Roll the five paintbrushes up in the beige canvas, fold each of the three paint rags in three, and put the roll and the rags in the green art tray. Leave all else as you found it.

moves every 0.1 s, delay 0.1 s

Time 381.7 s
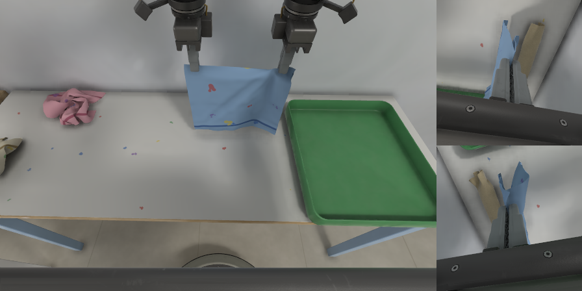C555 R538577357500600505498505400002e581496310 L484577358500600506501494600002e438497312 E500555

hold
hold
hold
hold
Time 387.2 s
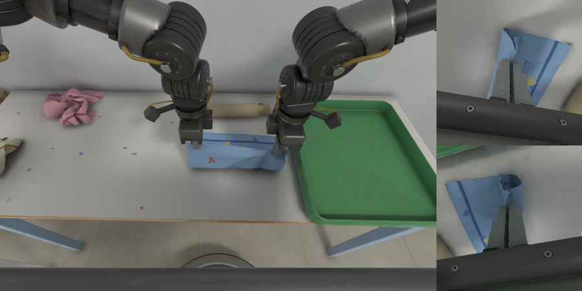C555 R538615325500600500498500400002e591517318 L484615328500600500501500600002e430517322 E500555

R500506512497500500500 L500506512497500500500
R500503512497500500500 L500503513497500500500
R500500513497500500500 L500500513497500500500
R501499513497500500500 L500500513497500500500
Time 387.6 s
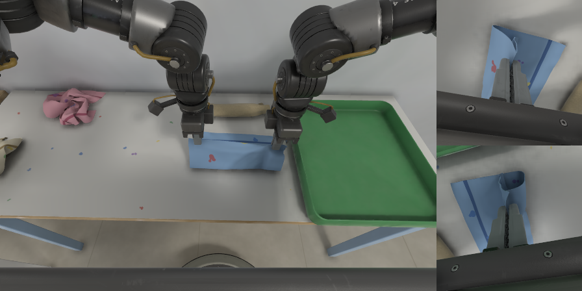C555 R538617329500600496498496400002e591519319 L485617333500600496501504600002e431519322 E500555

R501500514497500500500 L500500513497500500500
R501501514497500500500 L500501514497500501500
R500503513495500500500 L500502513496500501500
R500504512495500500500 L500504512495500500500
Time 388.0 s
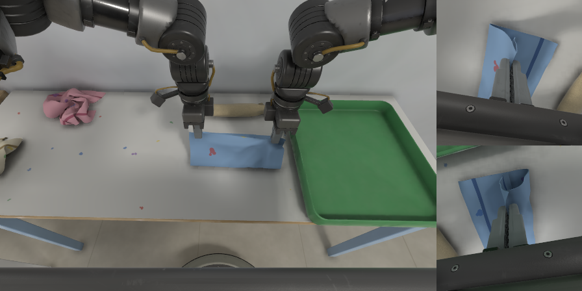C555 R538617334499600492498492400002e590520319 L485617338500600492501508600002e432520323 E500555

R500506512494500500500 L500506512494500500500
R501506513494500500500 L499507513494500500500
R501506512494500499500 L500506513494500501500
R500506512495500500500 L500506512494500501500
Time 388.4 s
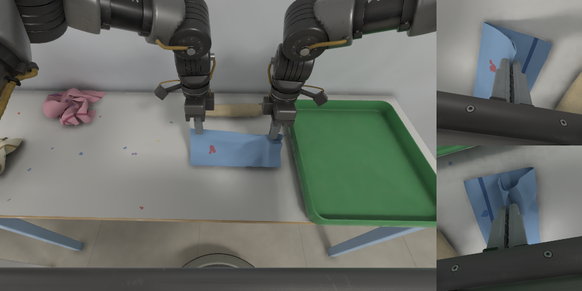C555 R538619340499599483498483401002e585523322 L485619343500599483501517599002e437524324 E500555

R500507511495500500500 L500507510494500500500
R501508510494500500500 L500508510494500500500
R501509509494500499500 L500509510494500500500
R501510509494500499500 L500510509494500501500
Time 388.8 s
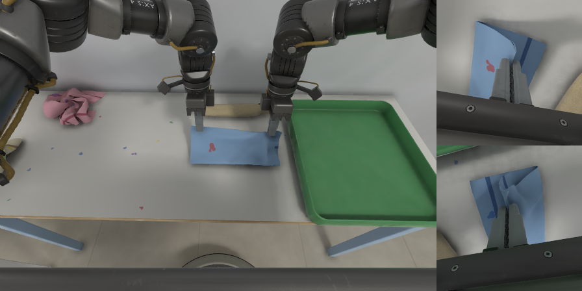C555 R538622344499597475498475403002e580527324 L485622348500597475501525597002e444529324 E500555

R501510509494500500500 L500510509494500501500
R500510509494500500500 L500509509494500500500
R500511509494500500500 L500511509494500500500
R500513509493500500500 L499514509494500500500
